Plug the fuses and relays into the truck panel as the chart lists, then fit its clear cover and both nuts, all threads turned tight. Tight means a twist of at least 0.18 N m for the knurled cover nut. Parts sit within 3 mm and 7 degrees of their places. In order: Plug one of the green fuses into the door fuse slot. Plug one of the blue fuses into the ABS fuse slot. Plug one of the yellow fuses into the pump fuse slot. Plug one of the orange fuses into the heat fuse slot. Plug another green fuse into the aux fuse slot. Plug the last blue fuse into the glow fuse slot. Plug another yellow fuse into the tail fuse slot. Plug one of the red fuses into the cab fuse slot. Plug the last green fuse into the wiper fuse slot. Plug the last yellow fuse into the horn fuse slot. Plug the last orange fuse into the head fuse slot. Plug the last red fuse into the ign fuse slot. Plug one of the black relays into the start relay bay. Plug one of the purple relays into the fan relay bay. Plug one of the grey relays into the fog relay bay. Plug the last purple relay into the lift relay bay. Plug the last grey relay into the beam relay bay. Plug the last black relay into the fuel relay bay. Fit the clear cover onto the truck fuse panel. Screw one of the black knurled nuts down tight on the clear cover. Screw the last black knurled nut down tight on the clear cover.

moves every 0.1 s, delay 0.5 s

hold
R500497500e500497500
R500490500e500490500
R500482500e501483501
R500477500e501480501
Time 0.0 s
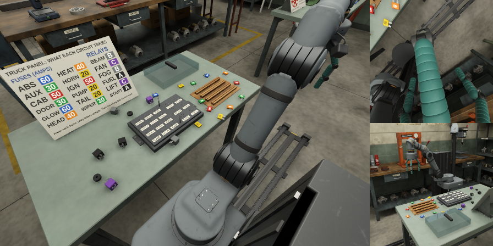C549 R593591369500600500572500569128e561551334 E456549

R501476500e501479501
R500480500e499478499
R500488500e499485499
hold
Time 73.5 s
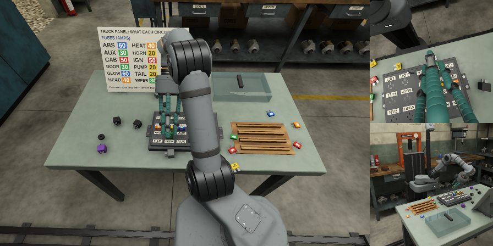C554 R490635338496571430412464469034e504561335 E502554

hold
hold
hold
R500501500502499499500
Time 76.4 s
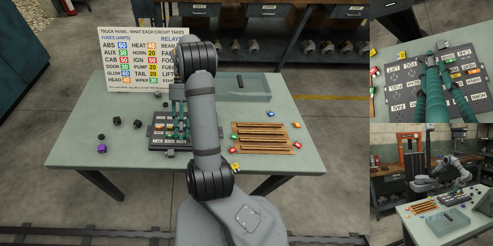C554 R499647341497575434412467467034e508564339 E502554

R500492500
R502484500500498501500
R511483504502490509500
R521485508504480517507
R529489510505473522500
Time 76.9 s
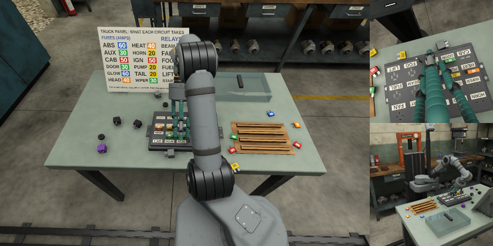C554 R499647341497575434412467467039e508564339 E502554

R532492511505469524500
R533495512505467524500
R534496512505467524500
R534497512505466523500
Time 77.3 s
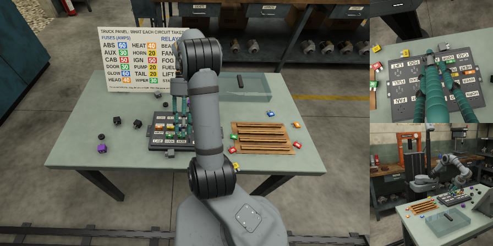C554 R502641342497576435419460457039e510561338 E502554

R534497512506465522500
R533498512506465522500
R533499512505465521500
R534499512505464520500e517498499
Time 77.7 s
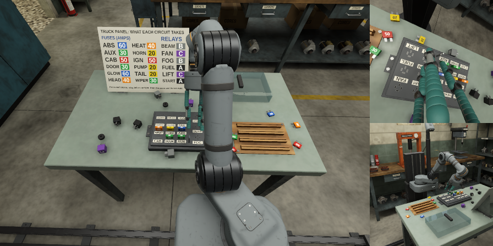C554 R515638347498581441465444425046e519557336 E502554

R534499512505463520500
R533499511505463519500
R534500512505463518500
R534501512505462517500
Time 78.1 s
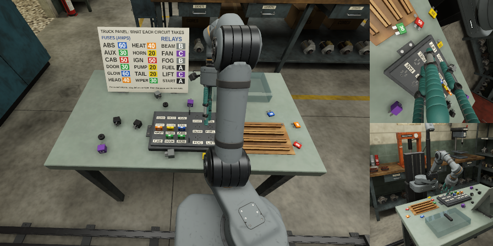C554 R530637352499585448526450417046e529554336 E502554

R533501512505462517500
R533501511504462516500
R534502512504461515500
R533503512505461514500
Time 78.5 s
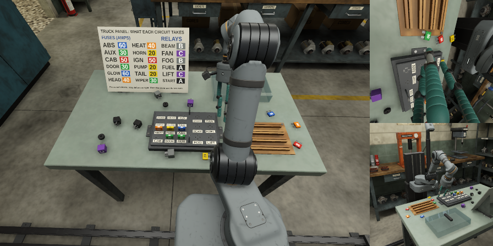C554 R545636357501589455577471443046e537552335 E502554

R533503511505461514500
R533503511504461513500
R534504511504460512500
R534504511504460511500
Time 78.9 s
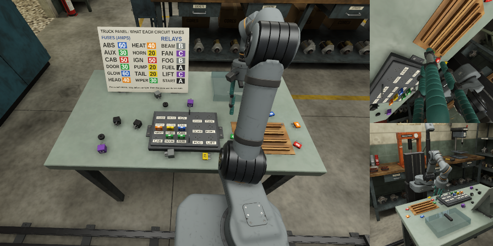C554 R559637362502592462600496495046e546552335 E502554

R534505511505460510500
R534507511505460509500
R533508511504460509500
R533509511504460508500
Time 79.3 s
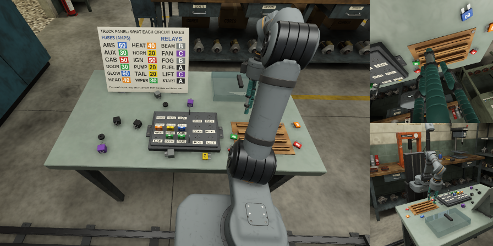C554 R574638367503595469585514551046e556552335 E502554

R533512510504461507500
R530515508503465505500
R524516506503471504500
R516516503502481502500
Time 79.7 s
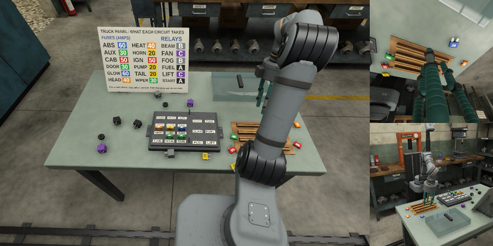C554 R589641372504597478538519591046e565553335 E502554

R508513501502490501500
R503507500
R500502500
R500500500
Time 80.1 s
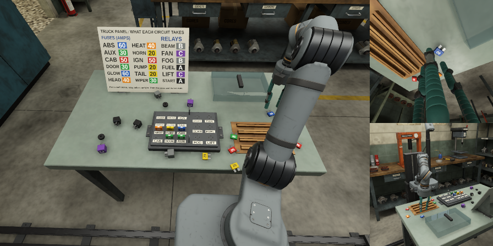C554 R602646375504599484483516597046e575556336 E502554

hold
R500501500
R501504499
R501509498
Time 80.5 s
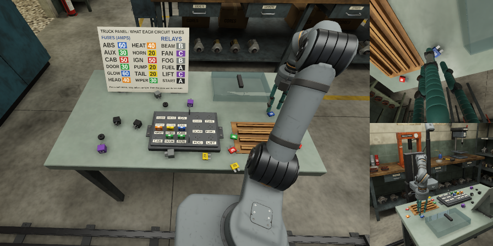C554 R605651376505599487469514594046e578557336 E502554

R502514498
R502517498
R501513498
R500508498
R500503499
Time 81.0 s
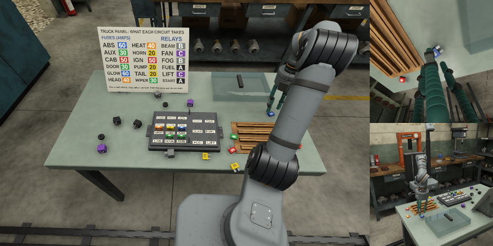C554 R605652376505599487470514594046e578557336 E502554

R500501500
hold
R500500500500500500486
hold
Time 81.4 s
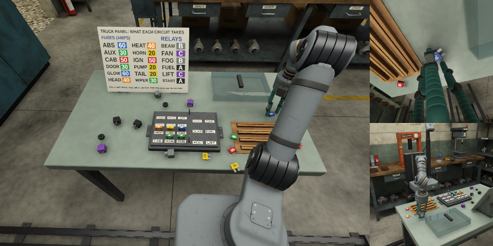C554 R606658375505599487470514594046e579558337 E502554

hold
hold
hold
hold
hold
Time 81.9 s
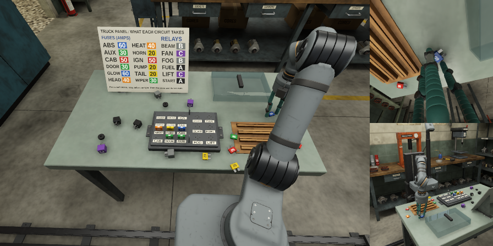C554 R606659375505599487470514594046e579558337 E502554

hold
R499492501
R495483501
R483472497498501500500
R468466491495503500500
R454467486493504500500
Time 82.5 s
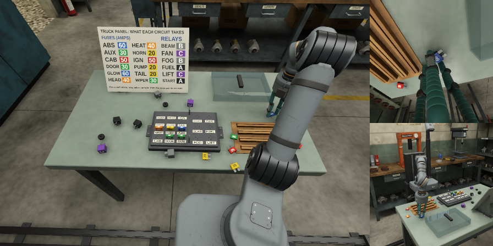C554 R606659375505599487470514594035e579558337 E502554

R445472481492504500500
R441478478491504500500
R439482476491504500500e464491494
R439486476490505500500
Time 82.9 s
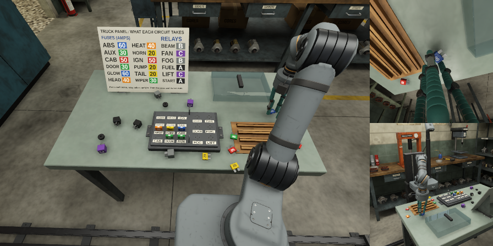C554 R603652374504599486471515594035e577556335 E502554

R438488475490505500500
R438490475490505500500
R439492474490504499500
R438494474490504499500
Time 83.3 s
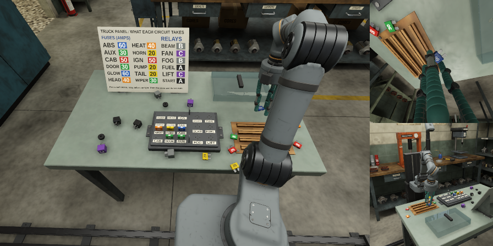C554 R581639367504597476476524594035e564550330 E502554

R438495474491505500500
R438497474491505500500
R439498474491504499500
R438501474490504499500
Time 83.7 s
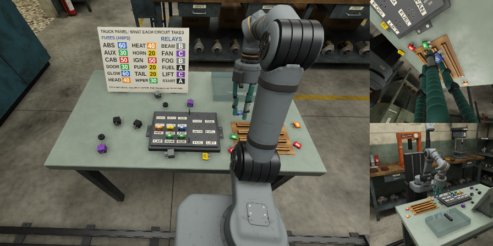C554 R555634357502593464483536592035e549547327 E502554

R438503475491505499500
R439506475491504499500
R440508474491504499500
R440513474492504499500
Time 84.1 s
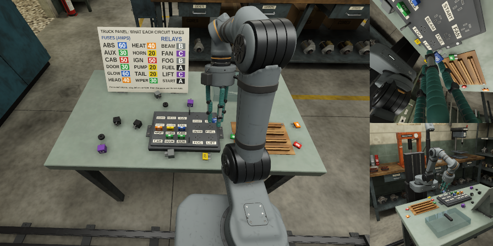C554 R529632346501588452489547587035e536547327 E502554

R443519476492504499500
R452526480494504500500
R464530486495503500500
R480527492
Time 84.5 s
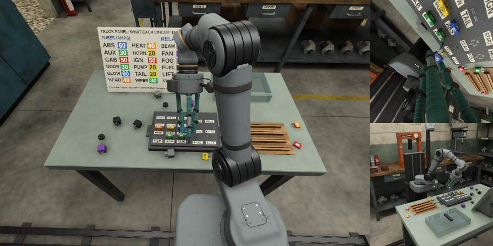C554 R502633335501581441496559580035e522550329 E502554

R492520498
R499511501
R500504501501501501500
hold
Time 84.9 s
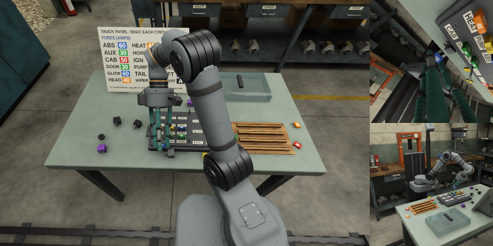C554 R478641325500573431501569573035e505557333 E502554

hold
R500501504500501500500
R500503507500502499500
R500500511
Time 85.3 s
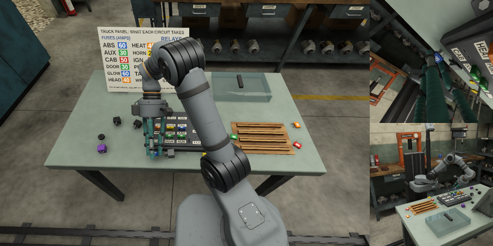C554 R473649323499571429502571571035e499562336 E502554

R500495512
R500493513
R501495515500500500507
R501497513
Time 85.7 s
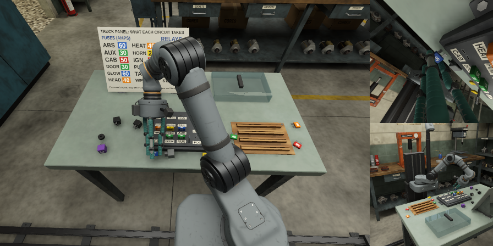C554 R473650323498571430503570571035e500562336 E502554

R501499509501500500500
R500500505
R500499503501500500490
R500495501
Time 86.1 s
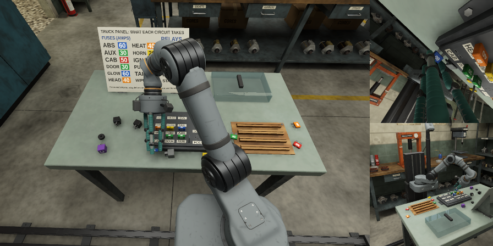C554 R473648328498571429504571571035e500564339 E502554

R501489501
R502480503501500500500
R505474507
R510476518501500500500
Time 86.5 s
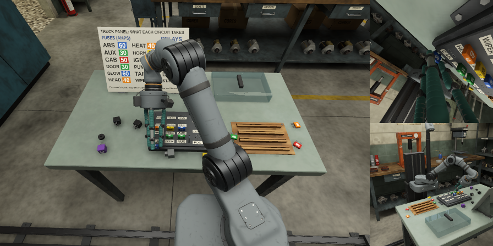C554 R473647331498571429504571570035e500565341 E502554

R515481529501500500500
R518489536501500499500
R518496538501500499500
R517502538502500500500
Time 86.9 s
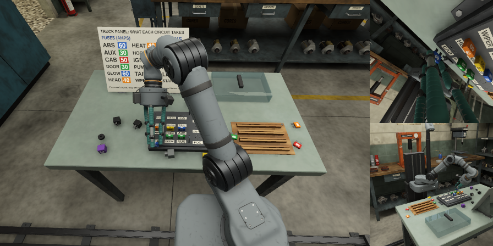C554 R473643332498572430504570571034e502563339 E502554

R517508537502500500500
R514514530
R510519522501500500500
R505517512
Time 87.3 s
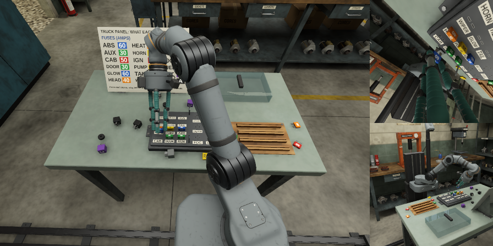C554 R479634343498573432504568573034e507565343 E502554

R501512504
R500506501
hold
hold
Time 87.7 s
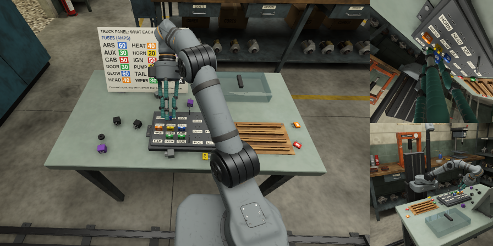C554 R486637358498575434505566575034e510576353 E502554

R500500500
hold
hold
hold
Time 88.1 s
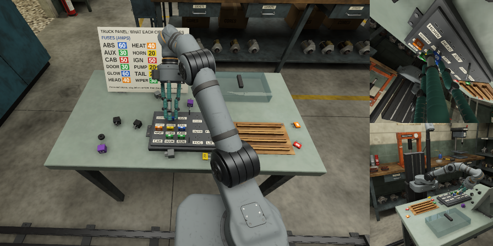C554 R487642361498575434504566575034e510579356 E502554

R500502501498500500500
R500503502497500501500
R500505502
R500506500
R500505499
R500504500
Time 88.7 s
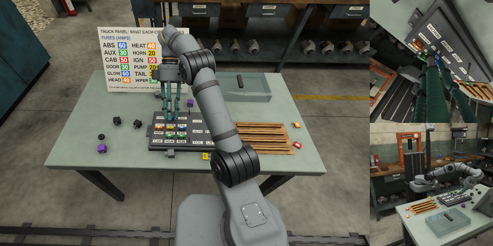C554 R487642361498575434504566575034e510579356 E502554

hold
hold
hold
hold
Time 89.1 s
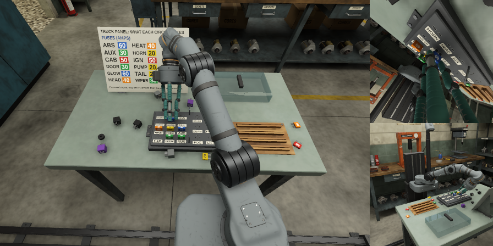C554 R487644362497574432504568574034e510583357 E502554

R500502500
R500505500
R500509500
R500510501
R500512501
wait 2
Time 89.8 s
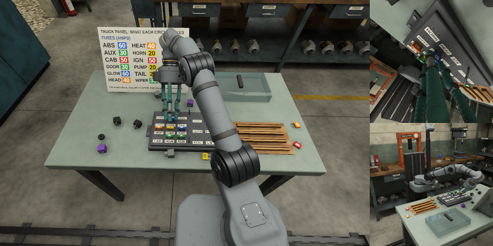C554 R487645362497574433504568574034e510582357 E502554

R500504500
R500500500
R500499500
hold
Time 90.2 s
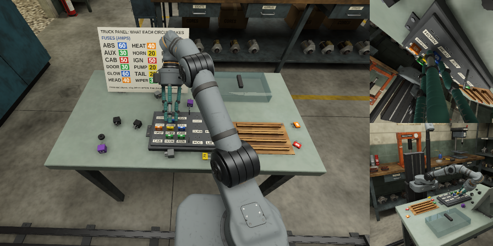C554 R487647362497574432504568573034e510583358 E502554

hold
hold
hold
R500499500500500500510
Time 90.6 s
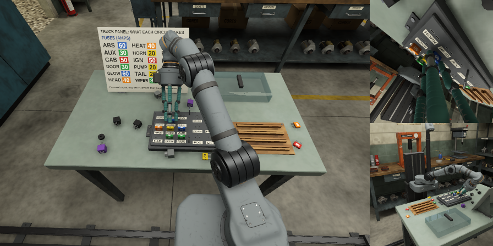C554 R487647362497574432504568574034e510583357 E502554

R500499500500500500505
hold
hold
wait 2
R500492500
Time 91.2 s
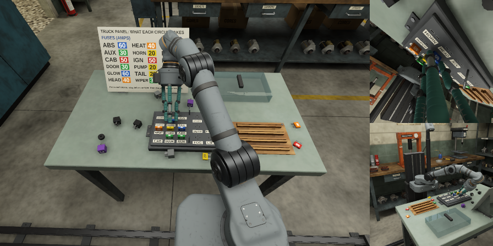C554 R487647362498574432504568574035e510583357 E502554

R502484499501502498500
R510482494503509491500
R519483487506518484507
R526487482508525480500e515448466
R529491480509529478500e515451461
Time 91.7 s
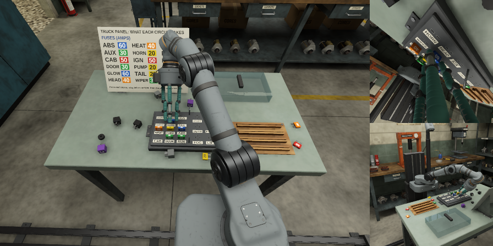C554 R487646362498574432504568574039e510583357 E502554

R529494479509531477500e515459459
R530496479510532478500
R531498479510533480500
R530498479509533481500
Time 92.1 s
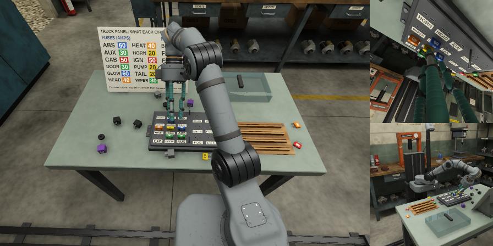C554 R493639358498578438528560575041e513572352 E502554

R530499480509534482500
R530500480509535483500
R531501479509535485500
R531502479510536486500
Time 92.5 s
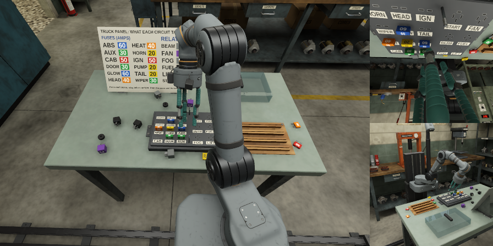C554 R505637349497587451576534556046e520553334 E502554

R530504479510536487500
R530504478509536489500
R531506479509537491500e493500457
R531508480509537492500e482502462
